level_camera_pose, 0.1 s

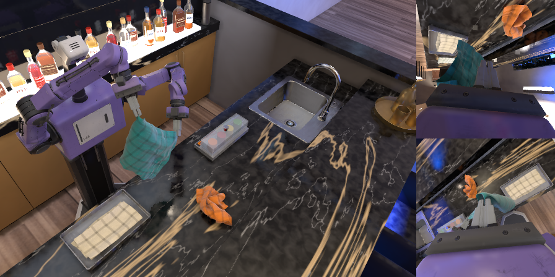R -201 743 798, 36 84 -41, -88 15 -45, 2. L -63 988 934, 4 63 -77, 95 -27 -16, 2. Base. Camera 1261, 6 73 68, 100 -8 0
R450686450536584459412515455002 L484747483504563423595473484002 B500500500

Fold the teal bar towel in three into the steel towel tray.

R447689450534586462420504440001 L485745488506570429593471479000
